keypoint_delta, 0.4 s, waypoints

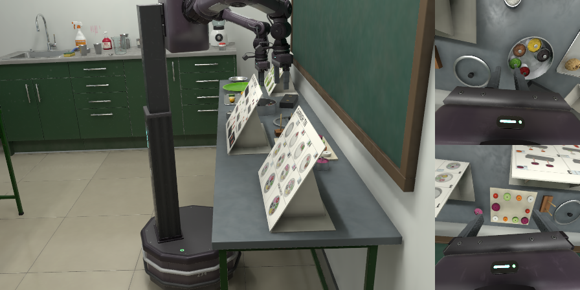R 240 380 1676, 2 100 -1, -17 1 99, 110. L 212 500 2229, 0 100 0, -12 0 99, 29. Base. Camera 684, -2 35 94, 100 4 0

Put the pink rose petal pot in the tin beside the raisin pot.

R500500500499500501499499501 L500500500499500501499500501 B514403376
